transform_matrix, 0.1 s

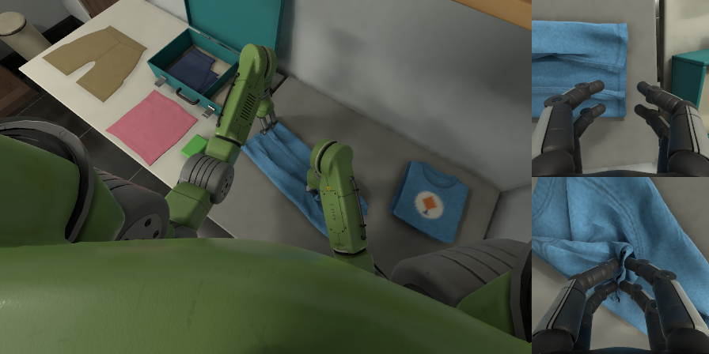R 340 -121 820, 8 -11 -99, -15 98 -13, 0, tips 18 -6 148, 18 9 147, -18 5 148, -18 -11 148. L 524 119 857, 1 0 -100, 60 80 0, 43, tips 18 29 147, 18 -29 147, -18 -29 147, -18 29 146. Base. Camera 86 11 1508, 34 7 -94, 20 -98 0
right matrix: -0.984 -0.155 0.083 0.340 -0.164 0.980 -0.113 -0.121 -0.064 -0.125 -0.990 0.820; gripper: 0.000; thumb: 0.018 -0.006 0.148; index: 0.018 0.009 0.147; middle: -0.018 0.005 0.148; ring: -0.018 -0.011 0.148
left matrix: -0.802 0.597 0.005 0.524 0.597 0.802 -0.001 0.119 -0.005 0.002 -1.000 0.857; gripper: 0.043; thumb: 0.018 0.029 0.147; index: 0.018 -0.029 0.147; middle: -0.018 -0.029 0.147; ring: -0.018 0.029 0.146
base: 0.000 0.000 0.000

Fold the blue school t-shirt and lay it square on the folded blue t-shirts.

right matrix: -0.974 -0.181 0.136 0.335 -0.204 0.963 -0.178 -0.119 -0.099 -0.201 -0.975 0.824; thumb: 0.018 0.023 0.130; index: 0.018 -0.029 0.122; middle: -0.018 -0.034 0.120; ring: -0.018 0.028 0.122
left gripper: 0.042; middle: -0.018 -0.030 0.147
